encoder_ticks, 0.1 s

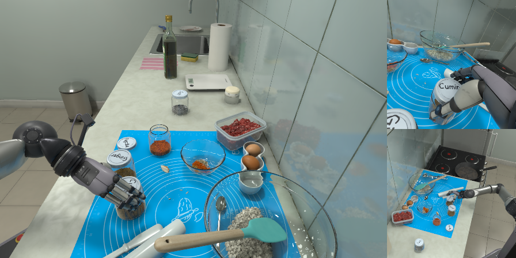R joints 124 122 63 119 30 71 -77, 364 -557 73, 55 -11 -83, -2 -99 12, 78, tips 13 -6 105, 18 85 105, 3 84 105, -10 85 102. Torso joints 787. Camera 221 -879 472, 59 55 -59, 70 -72 3
3462,3441,2760,3398,2385,2859,1175,78,13,-6,105,18,85,105,3,84,105,-10,85,102,787

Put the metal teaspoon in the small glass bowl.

3463,3440,2780,3403,2399,2874,1162,78,13,-6,104,18,84,105,3,85,105,-10,85,102,787
